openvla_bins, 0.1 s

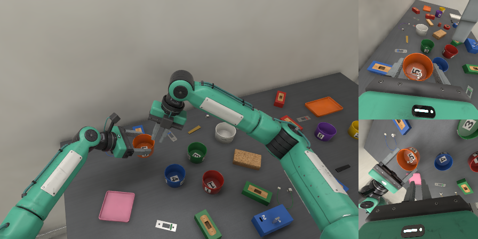R -71 59 812, -37 75 55, 93 32 19, 17. L -133 85 899, 76 10 65, 44 66 -61, 77. Camera 853, 4 -69 -72

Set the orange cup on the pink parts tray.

128 128 128 128 128 128 40 128 128 128 128 128 128 154
